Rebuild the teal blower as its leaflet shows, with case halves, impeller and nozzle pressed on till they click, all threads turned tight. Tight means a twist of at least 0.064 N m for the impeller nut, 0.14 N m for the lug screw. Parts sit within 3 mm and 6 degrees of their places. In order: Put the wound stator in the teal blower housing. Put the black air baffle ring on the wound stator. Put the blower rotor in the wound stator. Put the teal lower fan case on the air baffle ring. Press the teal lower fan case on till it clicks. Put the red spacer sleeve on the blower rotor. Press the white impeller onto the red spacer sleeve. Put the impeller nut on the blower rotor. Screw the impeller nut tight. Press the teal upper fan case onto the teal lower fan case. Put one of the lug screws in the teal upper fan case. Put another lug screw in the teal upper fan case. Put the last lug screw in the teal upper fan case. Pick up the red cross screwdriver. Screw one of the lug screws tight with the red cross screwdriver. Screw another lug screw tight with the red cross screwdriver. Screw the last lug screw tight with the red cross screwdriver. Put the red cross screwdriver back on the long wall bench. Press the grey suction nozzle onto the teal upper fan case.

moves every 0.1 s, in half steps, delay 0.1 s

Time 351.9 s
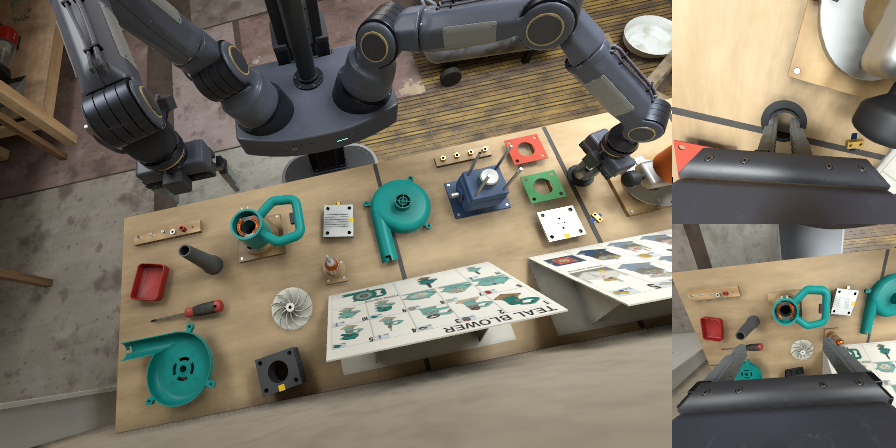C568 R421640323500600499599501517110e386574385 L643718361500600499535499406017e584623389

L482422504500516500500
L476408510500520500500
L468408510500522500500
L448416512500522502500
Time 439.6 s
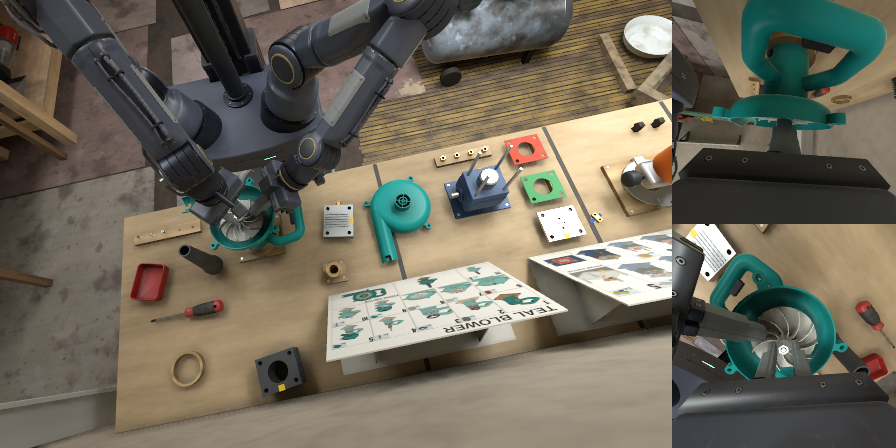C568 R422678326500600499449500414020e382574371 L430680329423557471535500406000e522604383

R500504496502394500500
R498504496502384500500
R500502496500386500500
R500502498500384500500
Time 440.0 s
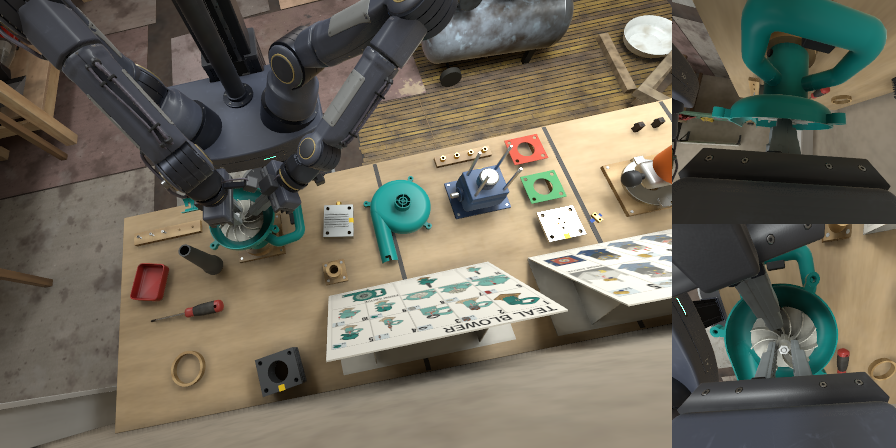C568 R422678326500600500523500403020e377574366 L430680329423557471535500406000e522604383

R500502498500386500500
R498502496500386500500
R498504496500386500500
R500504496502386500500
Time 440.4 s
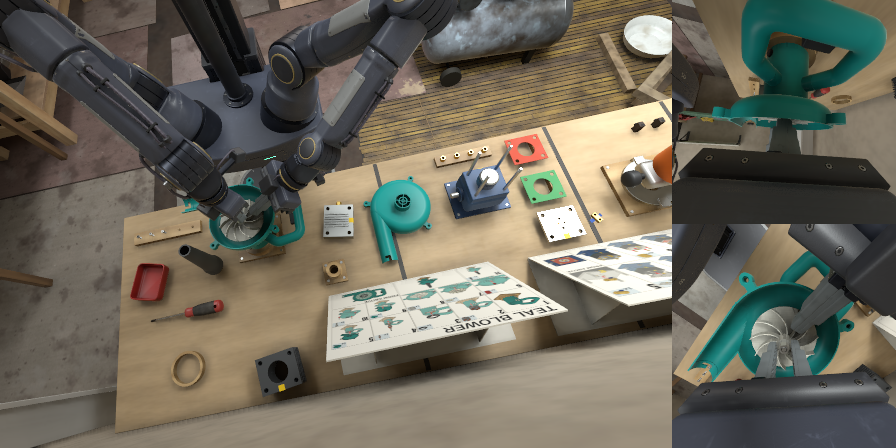C568 R422678326500600500589500455020e371575361 L430680329423557471535500406000e522604383

R500504498502384500500
R498504498500384500500
R498502496500384500500
R498502496500384500500
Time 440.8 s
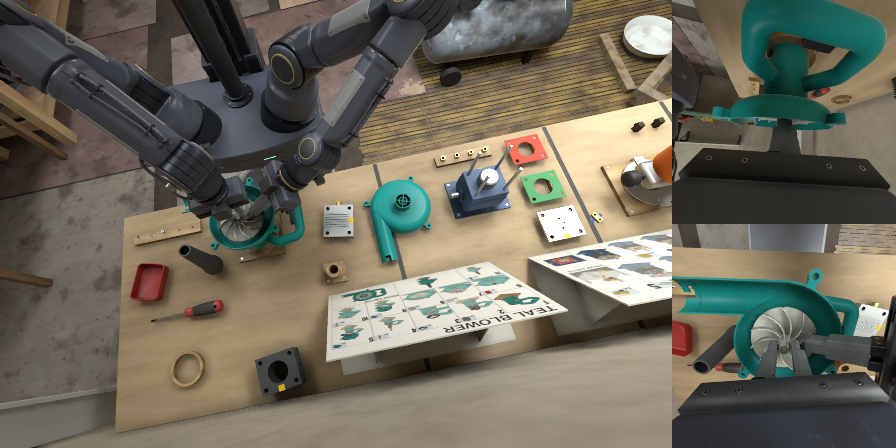C568 R422678326500600500592500540020e366577356 L430680329423557471535500406000e522604383

R500502496502384500500
R500504498502386500500
R500504498500386500500
R498504498500384500500
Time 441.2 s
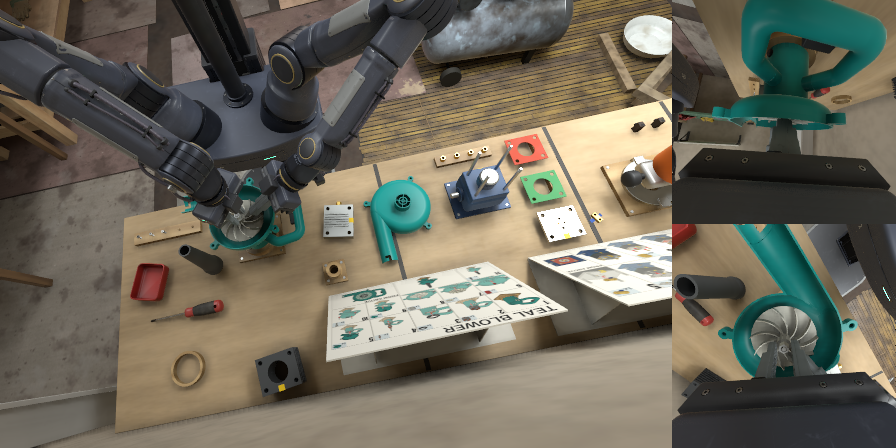C568 R422678326500600500528500596020e362579351 L430680329423557471535500406000e522604383

R498502496500386500500
R498502496500384500500
R500502496500386500500
R498504498500384500500
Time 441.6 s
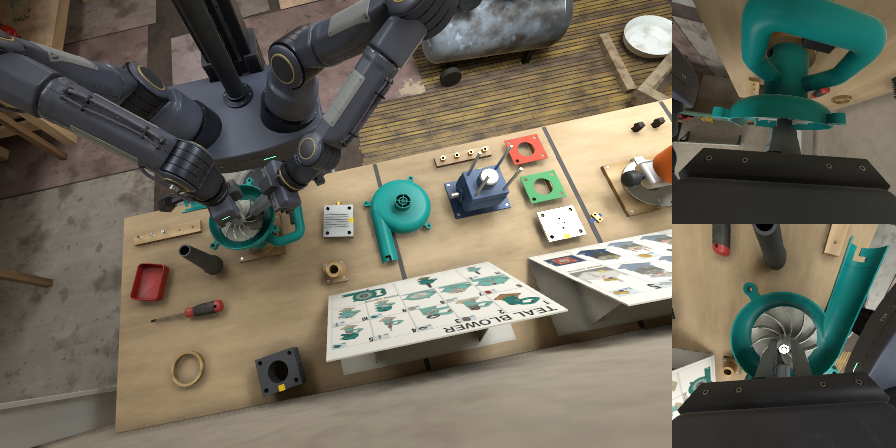C568 R422678326500600500445500584020e358582347 L430680329423557471535500406000e522604383

R498504496500384500500
R498502496500384500500
R500502496502410500497
R500504498502456500500
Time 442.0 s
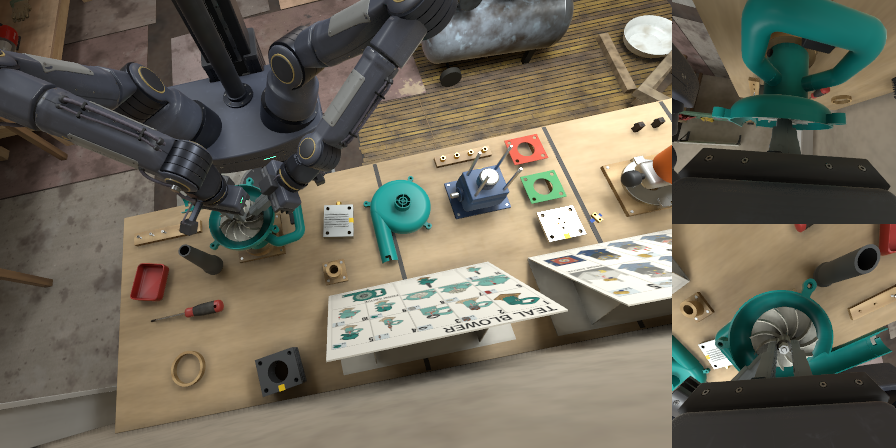C568 R422678326500600499401500514020e354585342 L430680329423557471535500406000e522604383

hold
hold
hold
R498502496500500500497
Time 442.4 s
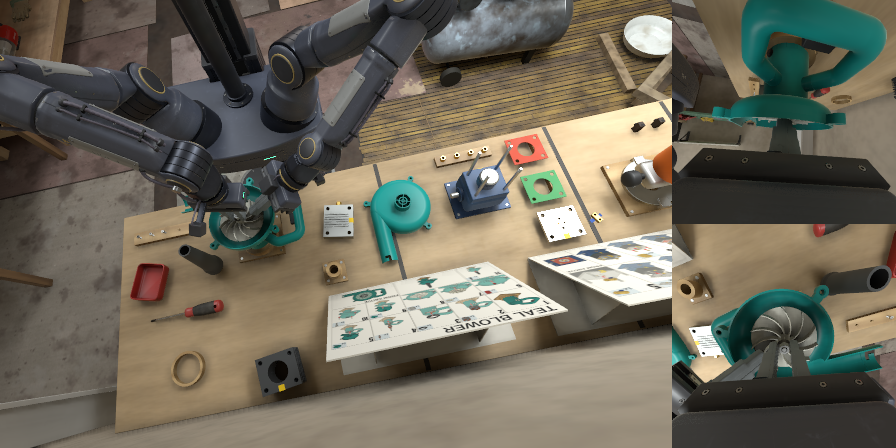C568 R422678326500600500400500503017e353586341 L430680329423557471535500406000e522604383

hold
R498502498500500500497
hold
hold
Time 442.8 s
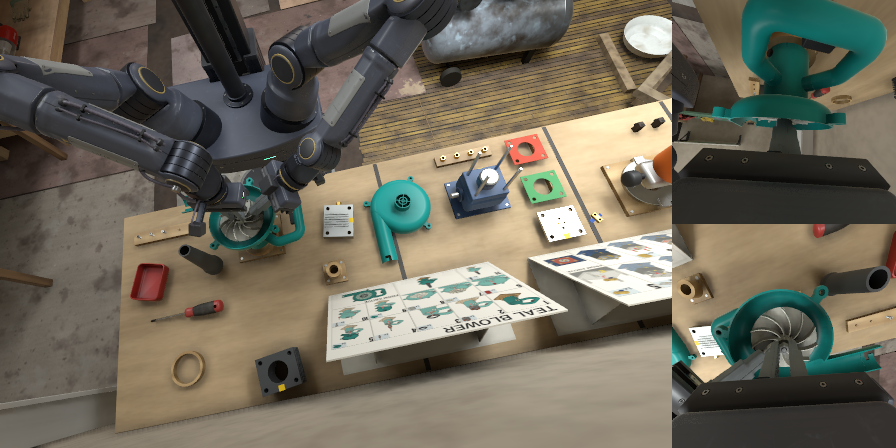C568 R422678326500600500400500503013e353586341 L430680329423557471535500406000e522604383

R500502496500526500500
R500502496500570500500
R500502498500600498500
R500502498500610498500
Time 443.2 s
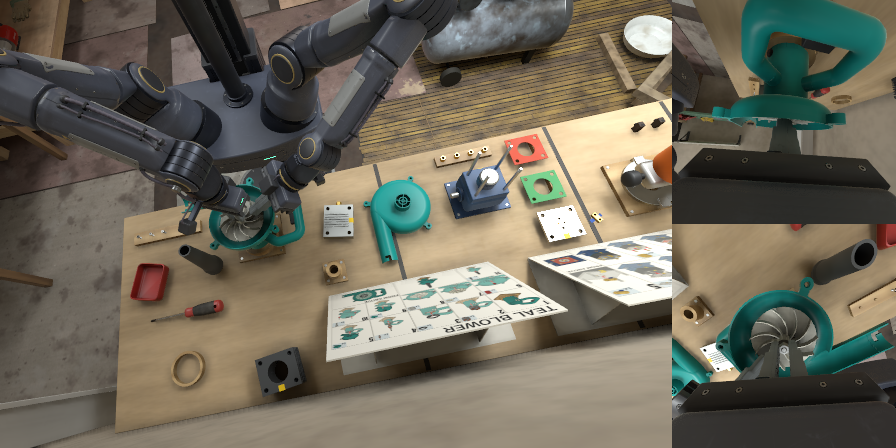C568 R422678326499600500407500536013e354585342 L430680329423557471535500406000e522604383

R498502496500612500500
R500502496502612500500
R498502496502610500500
R498502498500610500500
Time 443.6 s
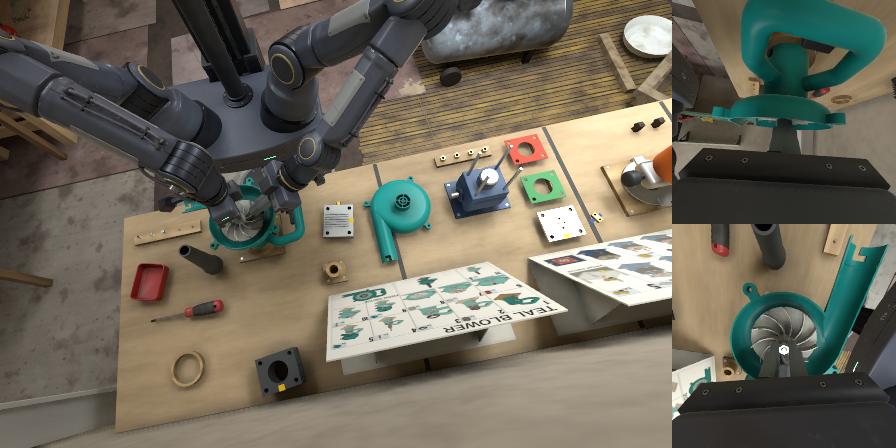C568 R422678326500600500465500594013e358582347 L430680329423557471535500406000e522604383

R500502498500610500500
R500502498500612500500
R500502496500612500500
R500502496500612500500
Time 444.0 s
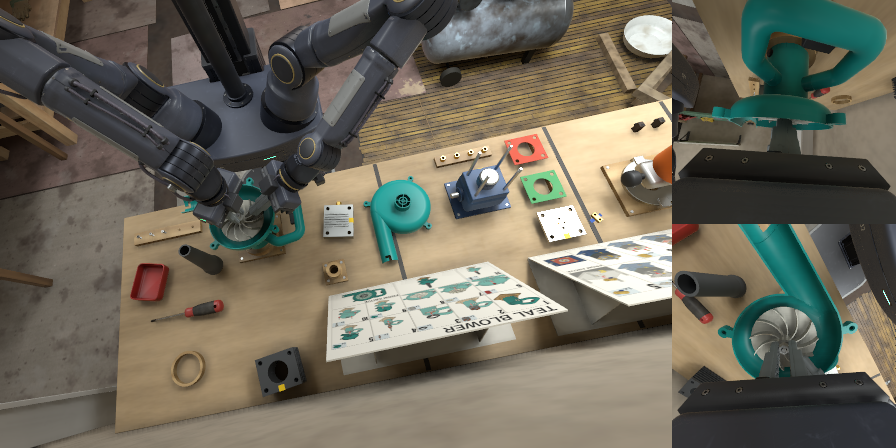C568 R422678326500600500546500589013e362579351 L430680329423557471535500406000e522604383

R498502496500608500500
R498502496500610500500
R498502498500612500500
R500502498500610500500
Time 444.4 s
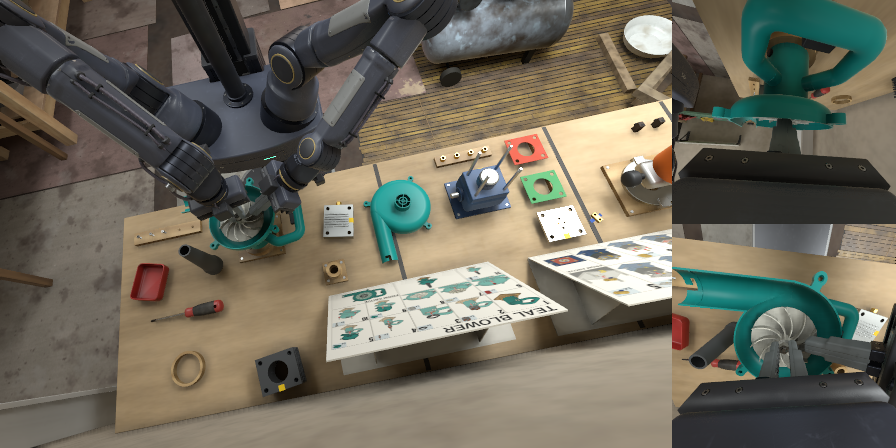C568 R422678326500600500597500525013e366577356 L430680329423557471535500406000e522604383

R500502496500598500500
R498502496500580498500
R498502496500570498500
R500502496500564500500
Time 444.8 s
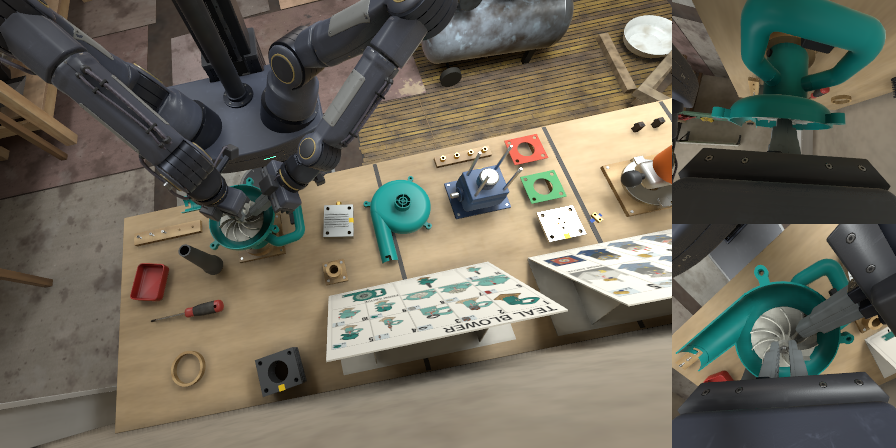C568 R422678326500600500591500459013e370575360 L430680328423557471535500406000e522604383

R500502496500548500500
R500502496500524500500
hold
hold
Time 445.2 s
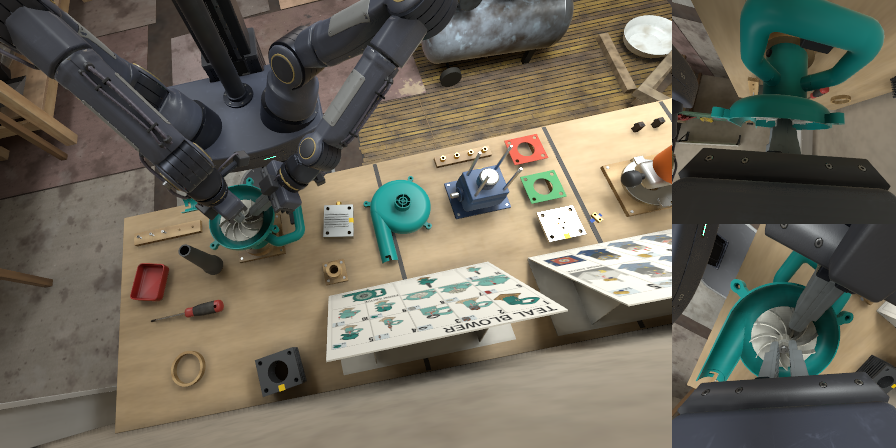C568 R422678326500600500576500435013e372575362 L430679328423557471535500406000e522604383

hold
R500502496500522500500
R500502496500542500500
R500502496500532498500
R500502496500512498500
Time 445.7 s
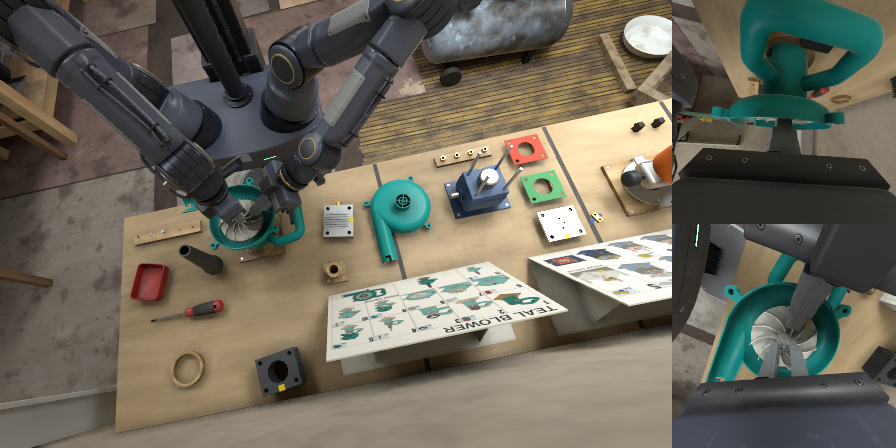C568 R422678326500600500565500424014e374575363 L430679328423557471535500406000e522603384

hold
hold
R498502496500500500508
hold
hold
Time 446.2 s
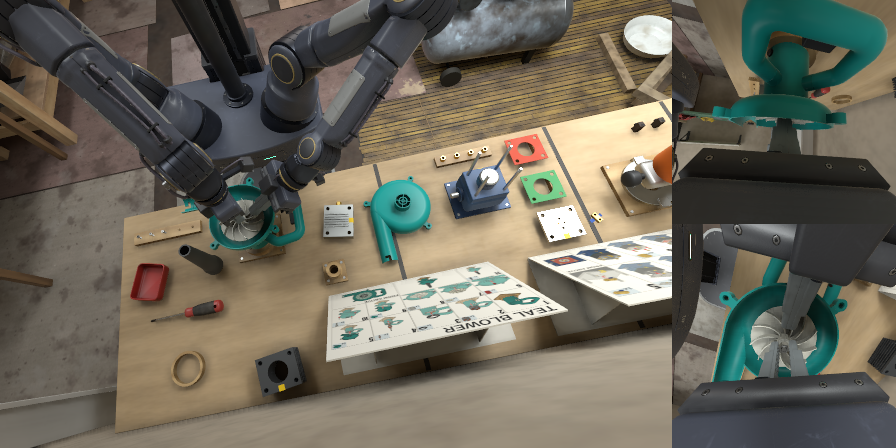C568 R422678326501600500561500421014e374574363 L430679329423557471535500406000e522604383

hold
hold
hold
R500504498
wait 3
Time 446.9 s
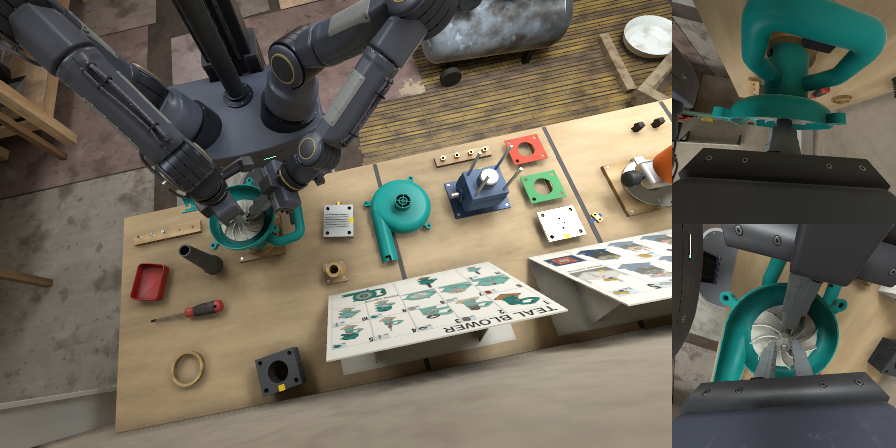C568 R422678326500600500561499421022e374574363 L430680329423557471535500406000e522604383

R498482496 L496484494
R492462498 L500466494500500500540
R466458500 L520462498502500494540
R438468500 L544468502506500486540
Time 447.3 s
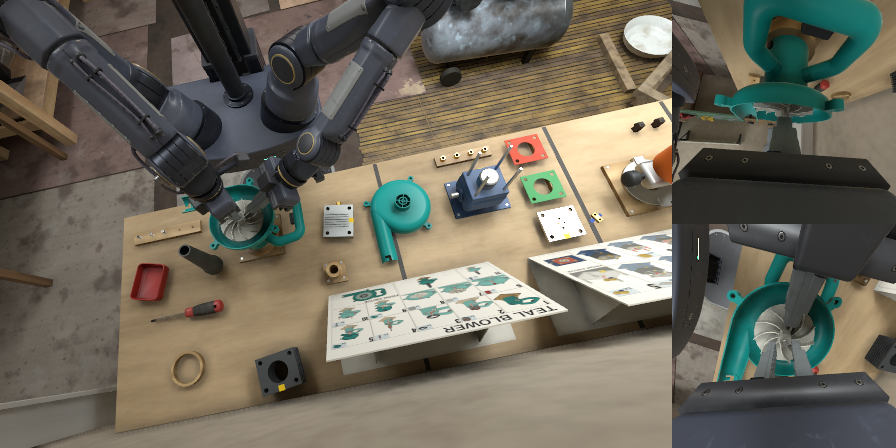C568 R421673326501600500561499421022e371573365 L431674329423558471535500406000e521601386

R414478498 L570484504508500480540
R398488500 L590502506510500476540
R392494502 L602512508510500474540
R392496502 L604516510510500472540
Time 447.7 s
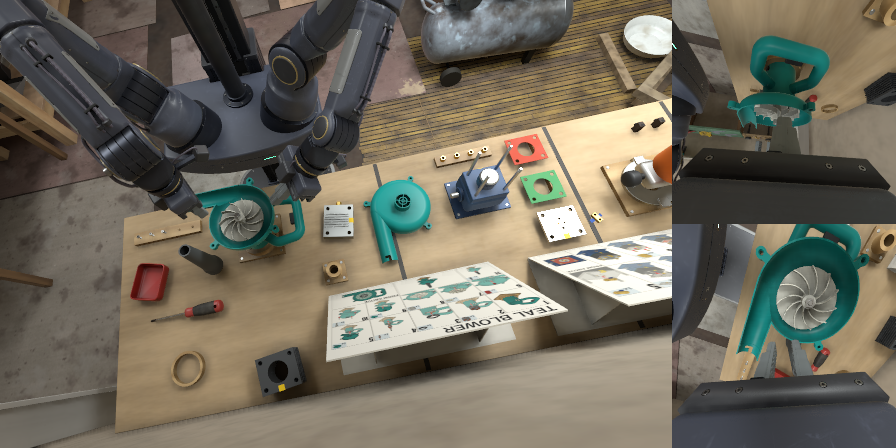C568 R401668327501600500561499421022e357571371 L448671331434571475535500406000e513589399

R394496500 L604520510512500472540
R392494500502500502500 L606522510512500472537
R394494500 L604528512510500472500
R396496500 L604534512510500472500
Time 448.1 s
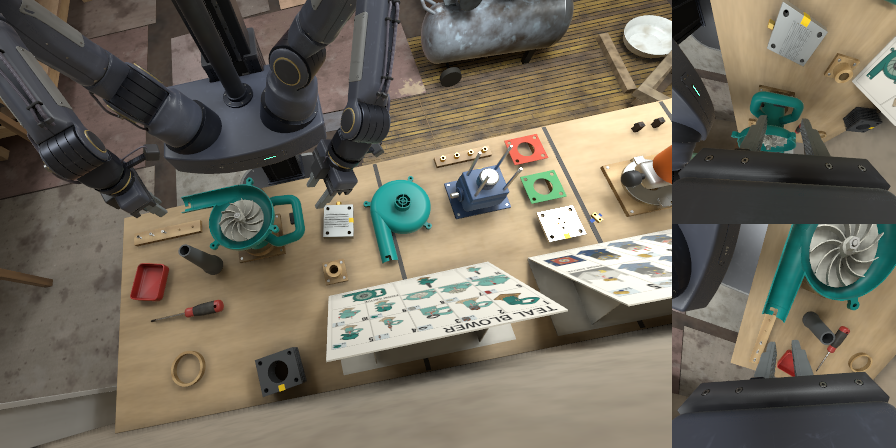C568 R378666328501600500561500421022e341571380 L471675335450585481535500406055e508584406

R406496500 L600540512512500472500
R418498500 L600546510512500472500
R436498498 L598550510512500472500
R452500498 L598552512510500472500
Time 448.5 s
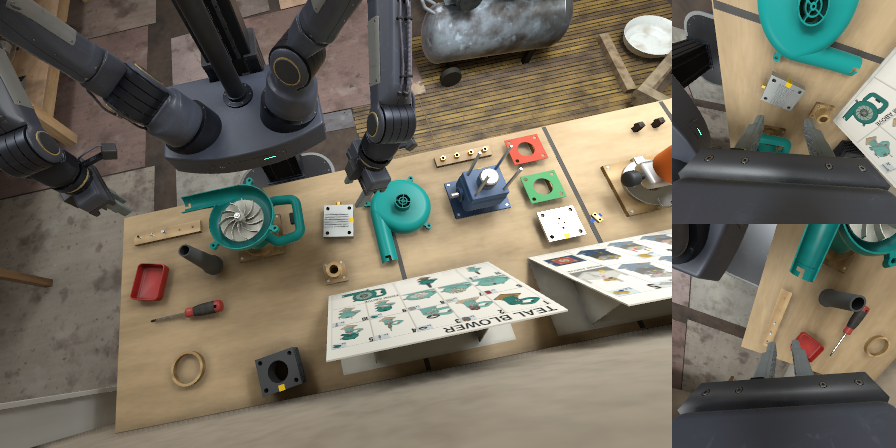C568 R358664329500600500561500421022e331573388 L493683339469594488535500406056e509584406

R476502496 L592552512510500472500
L590552510510500472500
L578554506508502476500
L560552506508502480500
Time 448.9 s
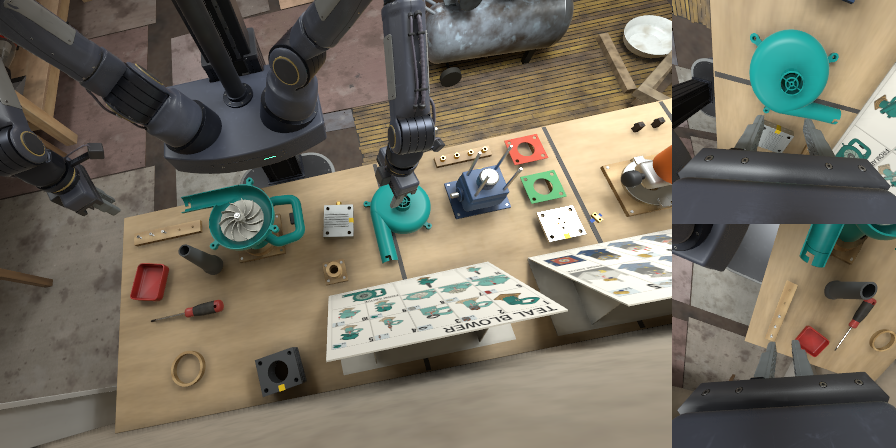C568 R353664329500600500561500421022e329574391 L514693342488599495535500406056e512588402

L538548504506500482500
L520540500504500486500
L508524498
hold
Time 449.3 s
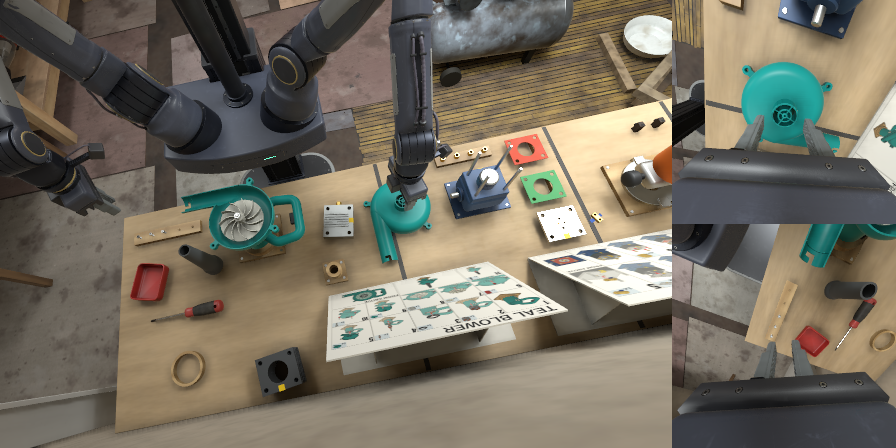C568 R354664329500600500561500421022e329574391 L521702343499600500534500406056e516591397

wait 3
L498504496
R500506494
hold
hold
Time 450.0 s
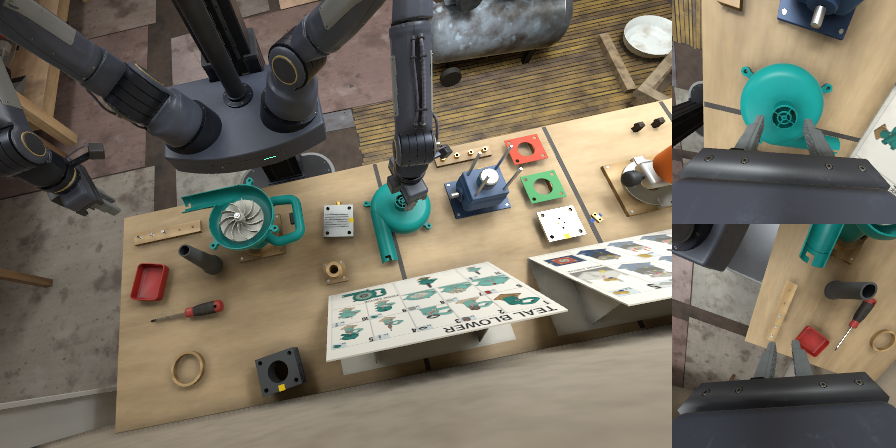C568 R354664329500600500561500421022e329574391 L522703343499600499535500406056e516592396

hold
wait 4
L498516496502500498500
L500530496
L500536496
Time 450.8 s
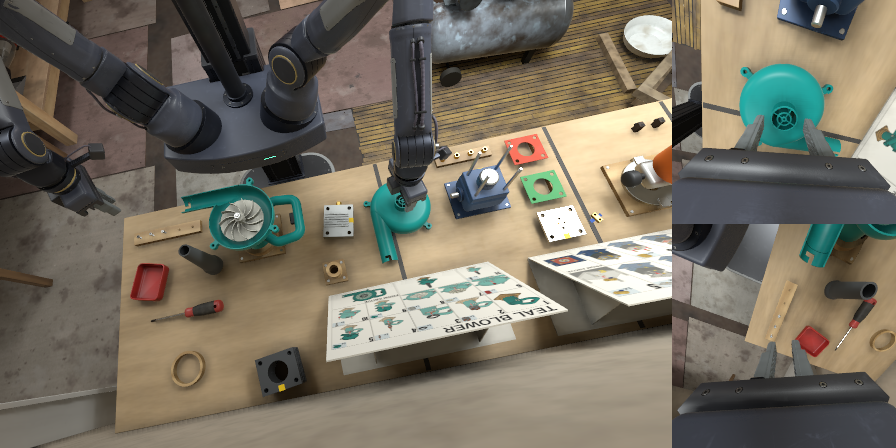C568 R354664329500600500561500421022e329573391 L522704343500600500535500406056e516592395

L500536498
L498532498e510506516
L498524498e508504520
L498514498
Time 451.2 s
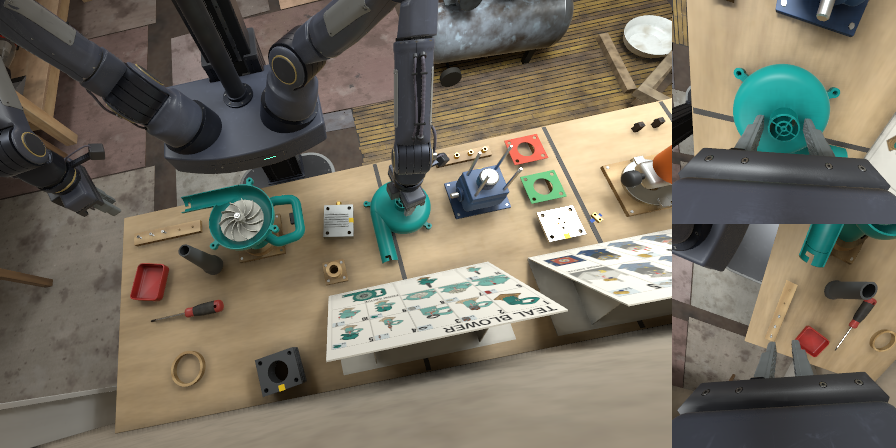C568 R354664329500600500561500421022e329574391 L522711343500600500535500406056e519596392

hold
L498502496
L498504496500500500460
L498504496500500500460
L498502496500500500460
hold
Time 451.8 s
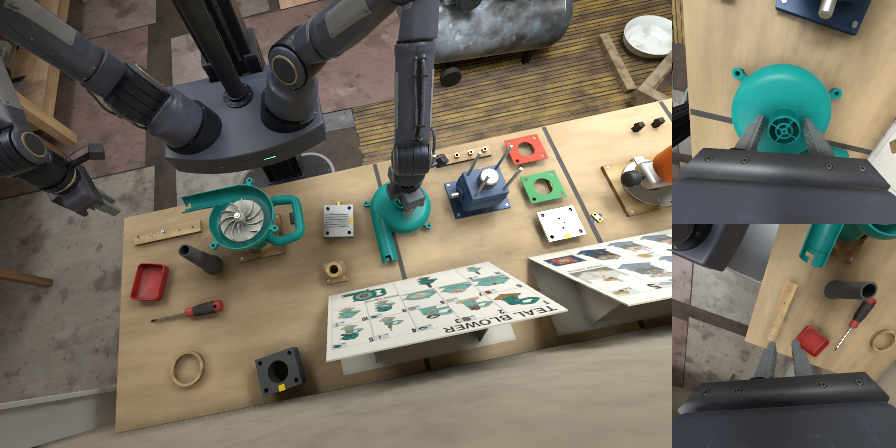C568 R354664329500600500561500421022e329574391 L522712343500600500535500406056e520597392

hold
L498504498502500500460
L498504498502500500490
L498504498500500500490
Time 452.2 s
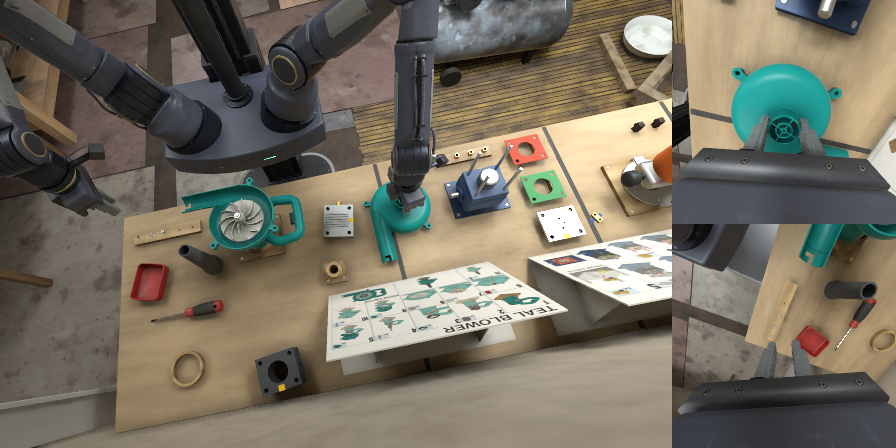C568 R354664329500600500561500421022e329574391 L522712343500600500535500406042e520597392

L498504498500500500490
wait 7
L500506496
hold
hold
L498484498
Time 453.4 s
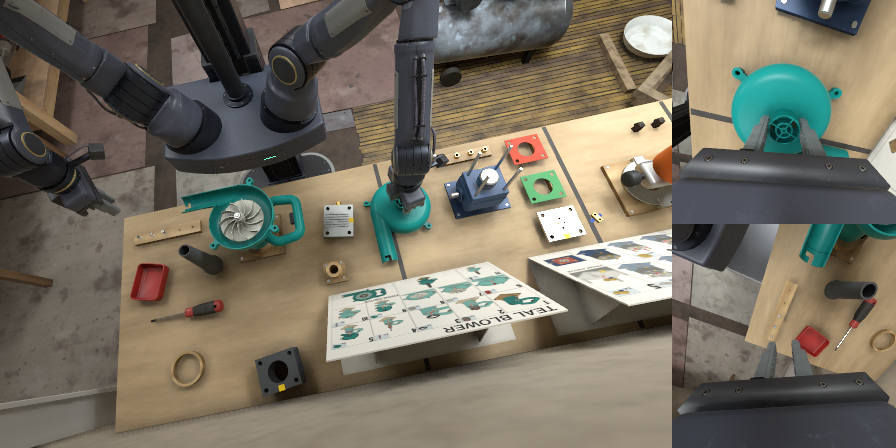C568 R353664329500600500561500421022e329574391 L522712343500600500535500406042e520597392

L498460496502506500500
R500504496 L494436496500516500500
L490420496500526500500
L480408494500532500500
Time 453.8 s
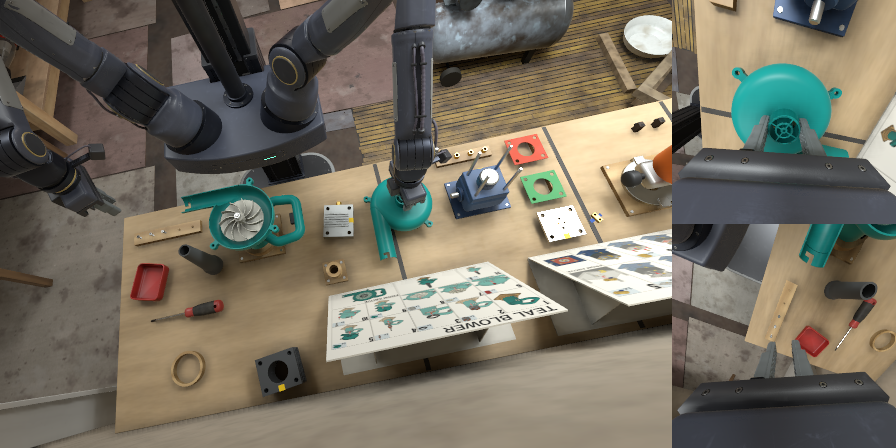C568 R354664329500600500561500421022e329574391 L522703343500600500529500404042e517593396

L470404490500536500500
L454408488502538500500
L440412484502538502500
L426424482500536502500
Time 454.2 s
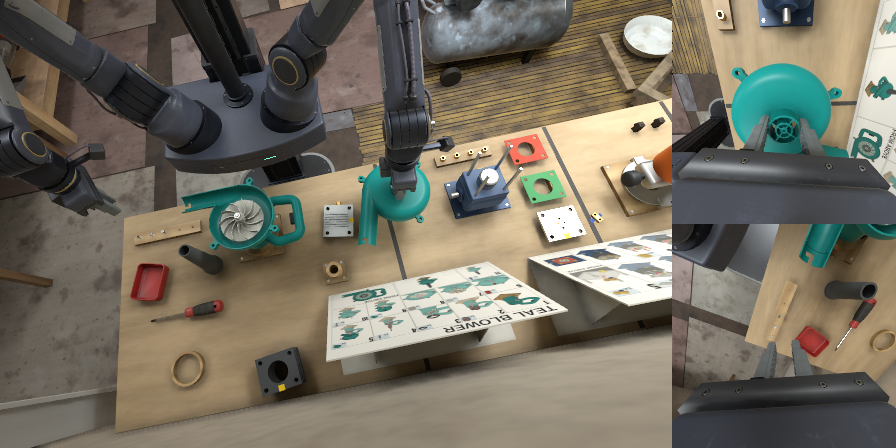C568 R354664329500600500561500421022e329574391 L515683342501600500503500400042e507584404

L416434480500536500500
L408446478502538500500
L404456476502538502500
L400462476500538502500
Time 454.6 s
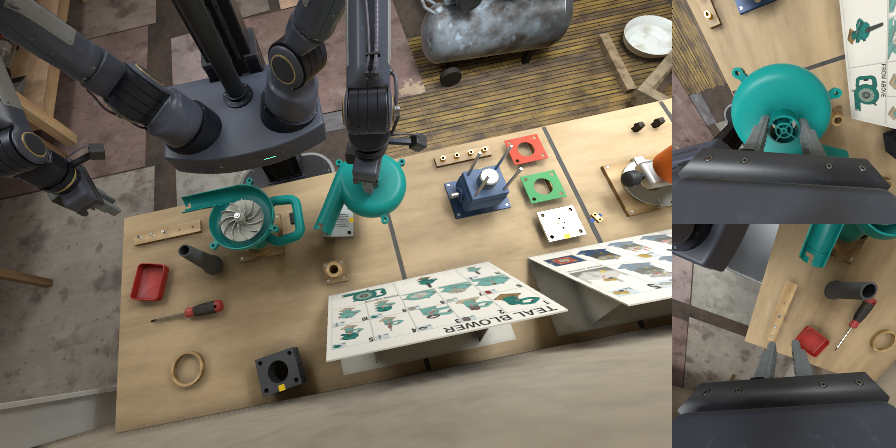C568 R354664329500600500561500421022e329574391 L498667339501600500475500403042e501579406

L398464476500536502500
L396468476500536500500e488492504
L396476476500536500500
L394484476500538502500
